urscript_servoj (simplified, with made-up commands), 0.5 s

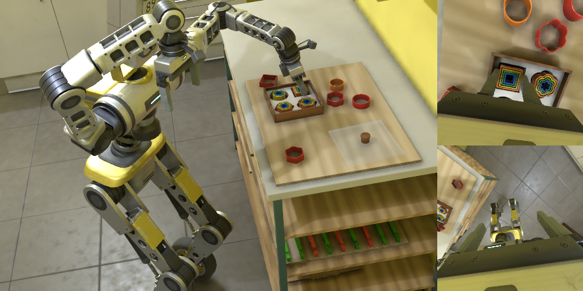R joints 161 28 -115 87 -31 107 -126, 315 -131 417, 0 0 -100, 0 -100 0, 110. L joints 101 103 -103 119 -106 82 58, 327 490 50, 19 17 -97, 66 -76 0, 45. Torso joints 335. Base. Camera 1130 -1105 1247, -47 63 -62, 85 52 -11
right: servoj([2.8023, 0.4820, -2.0141, 1.5133, -0.5356, 1.8738, -2.1957])
right: rq_move(0)
left: servoj([1.7596, 1.7943, -1.7904, 2.0774, -1.8475, 1.4236, 1.0196])
left: rq_move(150)
set_torso([0.335])
set_base([0.000, 0.000, 0.0000])

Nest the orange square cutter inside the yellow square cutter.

left: servoj([1.7590, 1.8006, -1.7910, 2.0830, -1.8526, 1.4151, 1.0211])
left: rq_move(115)
